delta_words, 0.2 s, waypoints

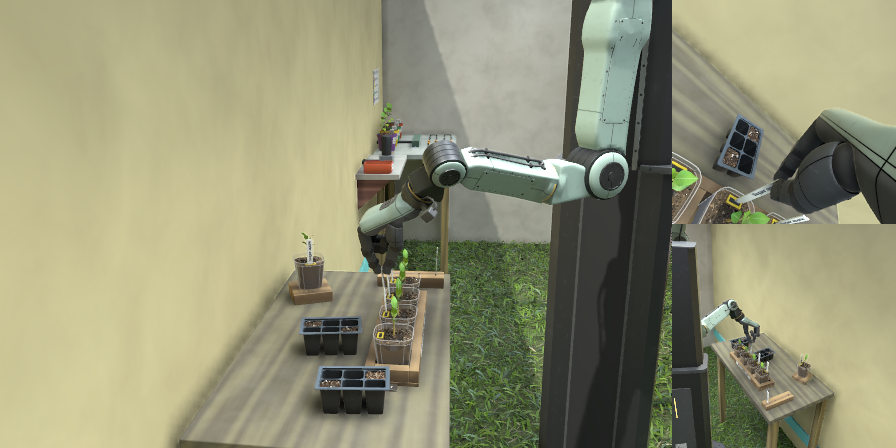R 82 447 1254, 4 97 23, -95 -3 31, 0, tips 19 49 149, 22 66 151, 8 53 86, -14 49 76. Base. Camera 633, -1 27 96, 100 3 0

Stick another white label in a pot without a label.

R down 19 tipaway 0t501503499i500496499m500500500r500500500 B500500500
